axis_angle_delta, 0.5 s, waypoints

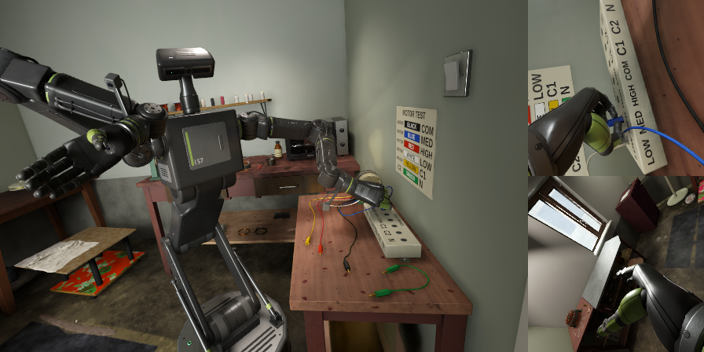R 409 -401 402, 89 -44 -13, -46 -84 -28, 96, tips 15 -12 123, 21 106 124, 4 106 125, -13 107 122, -28 104 102. L 519 414 50, 20 79 -58, -97 24 -1, 2, tips 19 -34 107, 18 -56 108, 7 -45 63, -10 -43 56, -22 -42 51. Base. Camera 908 -408 449, -76 59 -27, 64 76 -13

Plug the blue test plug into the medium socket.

right position: 0.0 0.0 0.0; rotation: 0.97 -0.23 0.03 0.1; thumb: 0.0 0.0 0.0; index: 0.0 0.0 0.0
left position: -0.3 -1.3 0.5; rotation: -0.86 -0.48 -0.18 0.1; gripper: 1.3; thumb: -0.1 0.6 0.0; index: -0.1 -1.0 0.0; middle: 0.0 0.1 0.6; ring: 0.0 0.1 0.3; little: 0.0 0.1 0.3
